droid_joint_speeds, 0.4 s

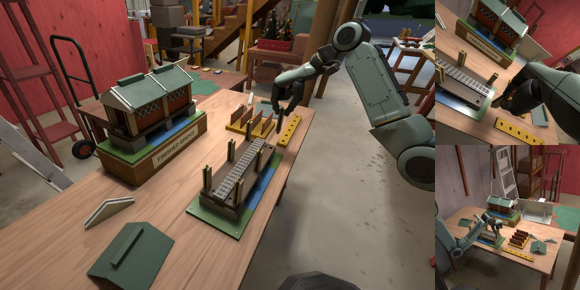R joints -16 6 125 19 -98 -24, 498 200 198, 1 0 -100, 68 74 1, 1, tips 20 41 148, 24 69 150, 8 54 76, -13 52 68. Torso joints 738. Base. Camera -82 532 508, 79 -15 -59, -17 -98 2

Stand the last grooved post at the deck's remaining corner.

[-0.27, -0.20, 0.02, -0.16, 0.23, 0.15, 1.00, 0.003, 0.000, -0.002, 0.000, 0.000, 0.000, 0.000, 0.000, 0.000, 0.000, 0.000, 0.000, 0.000, 0.000, 0.000, 0.000]
